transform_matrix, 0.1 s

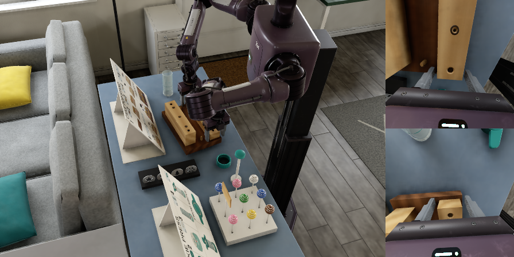R 358 -221 51, 0 0 -100, -93 -36 0, 69. L 267 22 52, 0 1 -100, -93 -35 0, 70. Base. Camera 495 1140 1257, -8 -69 -71, -100 10 2
right matrix: 0.360 -0.933 -0.003 0.358 -0.933 -0.360 -0.001 -0.221 0.000 0.003 -1.000 0.051; gripper: 0.069
left matrix: 0.355 -0.935 0.002 0.267 -0.935 -0.355 0.005 0.022 -0.004 -0.004 -1.000 0.052; gripper: 0.070
base: 0.000 0.000 0.000

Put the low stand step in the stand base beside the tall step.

right matrix: 0.361 -0.933 0.002 0.358 -0.933 -0.361 -0.007 -0.221 0.007 0.001 -1.000 0.051; gripper: 0.039
left matrix: 0.355 -0.935 0.002 0.267 -0.935 -0.355 0.005 0.022 -0.004 -0.003 -1.000 0.052; gripper: 0.039
